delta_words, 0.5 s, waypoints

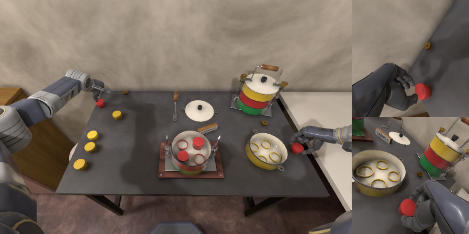R 520 602 337, -15 98 -9, -53 0 85, 24, tips 15 19 124, 15 72 125, 7 44 74, -10 40 66, -22 39 59. L -405 570 611, -33 94 4, -14 0 -99, 20, tips 15 -29 124, 21 -64 126, 4 -64 126, -12 -65 121, -27 -67 109. Base. Head 0 50. Camera 1416, 0 77 64, 100 0 0

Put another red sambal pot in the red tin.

R left 43 up 83 near 6 ccw 13 close 17t501516498i502486497m500500495r500500495l502501495 L right 0 tipaway 0 close 1t501500499m500501499r500500500l500500500 B500500500 E500500
